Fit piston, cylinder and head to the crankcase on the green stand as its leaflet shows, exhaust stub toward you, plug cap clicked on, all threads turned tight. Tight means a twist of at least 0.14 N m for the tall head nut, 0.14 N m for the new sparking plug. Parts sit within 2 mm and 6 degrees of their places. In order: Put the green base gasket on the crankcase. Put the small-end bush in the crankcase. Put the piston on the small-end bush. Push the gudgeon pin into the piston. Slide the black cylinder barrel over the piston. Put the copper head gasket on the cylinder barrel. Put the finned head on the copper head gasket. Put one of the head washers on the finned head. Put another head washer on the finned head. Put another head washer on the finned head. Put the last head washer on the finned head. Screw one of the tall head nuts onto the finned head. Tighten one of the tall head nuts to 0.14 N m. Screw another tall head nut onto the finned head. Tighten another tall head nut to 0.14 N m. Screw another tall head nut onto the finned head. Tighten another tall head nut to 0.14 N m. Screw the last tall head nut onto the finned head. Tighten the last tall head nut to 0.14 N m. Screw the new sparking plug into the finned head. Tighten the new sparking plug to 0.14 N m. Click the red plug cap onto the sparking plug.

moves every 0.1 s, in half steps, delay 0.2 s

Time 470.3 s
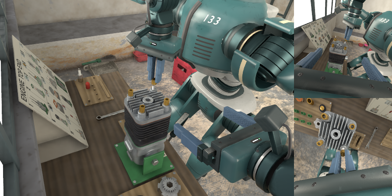C539 R510590378501600497414503552012e463540439 L530576326455526586589500546109e623577306

R500512500
hold
hold
R500504500501542499500e504486501
R500504500501586499500
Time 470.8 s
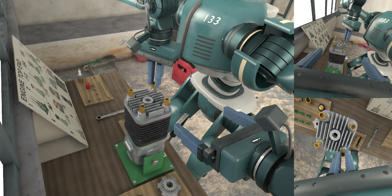C539 R510593378501600497414503552012e463542438 L530576326455526586589500546109e623577306

R501504501501600499500e508472506
R501504501501600499500
R501504501503600497500
R501504501503600497500e510472504
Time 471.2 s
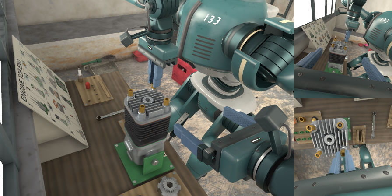C539 R510593377501600497451503587012e464538439 L530576326455526586589500546109e623577306

R501504501503600497500
R501504501501602499500e514470506
R500504503501600499500
R500504503503602497500e516468507
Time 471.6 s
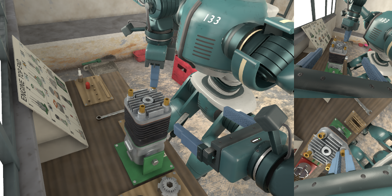C539 R510593377501600497524502597012e466532440 L530576326455526586589500546109e623576306

R500504503503602497500
R500504503501600499500
R500504503501600499500e521468504
R500504503503600497500
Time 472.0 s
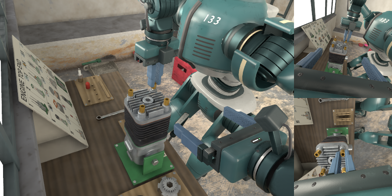C539 R510593377501600497585501553012e470525441 L530576326455526586589500546109e623577306

R500504503503600497500e528466503
R500504503503602497500
R500504503503602497500e533466501
R501504504503600497500
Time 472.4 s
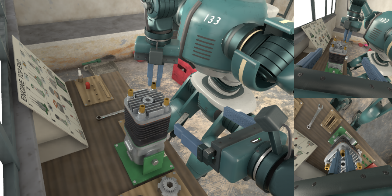C539 R510594377501600497598498480012e475517442 L530576326455526586589500546109e623577306

R501504504503600497500e537466500
R501504504503600497500
R503504503504602499500
R503504503504602499500e531480497
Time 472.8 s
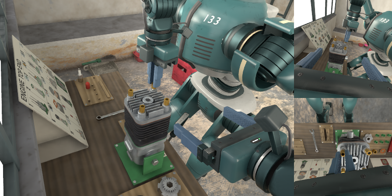C539 R510594377501600497556497417013e482510443 L530576326455526586589500546109e623577306

R503502503501600499500e516490499
R503502503501594499500e511492500
R503502503501558499500
R503502503501520499500
